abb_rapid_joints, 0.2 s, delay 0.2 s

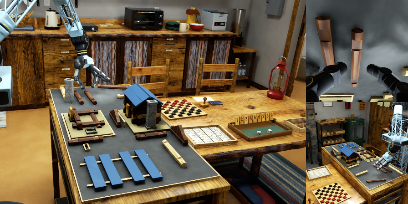R joints -40 43 4 102 -29 48 61, 578 368 944, 10 -34 -94, 99 8 8, 36, tips 0 -31 176, 30 125 157, 0 29 178, -30 125 157. Torso joints 579. Camera 226 -1469 1564, 37 86 -36, 93 -37 7
MoveAbsJ [-40.3,42.9,3.9,102.0,-28.7,48.5,61.4], vmax, fine, tool0;
g_MoveTo 36.4;
Set_thumb [0.0,-30.9,176.0];
Set_index [30.3,124.6,157.2];
Set_middle [0.0,28.8,178.4];
Set_ring [-30.3,124.5,157.2];
Set_torso [578.7];

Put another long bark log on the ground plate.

MoveAbsJ [-40.7,44.2,3.5,101.9,-29.3,47.2,62.4], vmax, fine, tool0;
g_MoveTo 36.0;
Set_thumb [0.0,-31.0,175.9];
Set_index [30.3,124.2,157.2];
Set_middle [0.0,28.9,178.3];
Set_ring [-30.3,123.6,157.8];
